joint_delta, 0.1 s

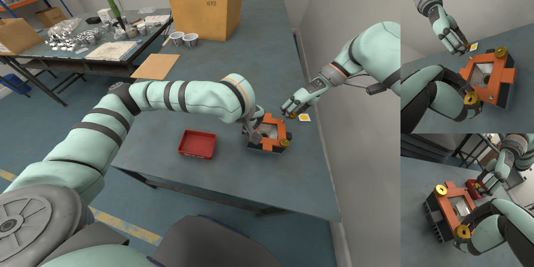R joints 93 44 -61 63 154 -110 -46, 589 -108 108, 0 0 -100, -52 86 0, 20, tips 12 24 104, 17 57 105, 3 56 104. L joints 86 45 -58 122 83 -101 93, 489 12 109, 0 0 -100, -87 49 0, 20, tips 14 -24 104, 18 -56 105, 3 -56 105. Torso joints 132. Base. Camera 215 32 465, 49 29 -82, 36 -92 -11

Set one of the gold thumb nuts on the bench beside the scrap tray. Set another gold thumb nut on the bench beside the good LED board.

R457561517548435603540485t502514496i500490498m500497499 L442555543479491585341485t501486496i499509497m501506498 B500500500
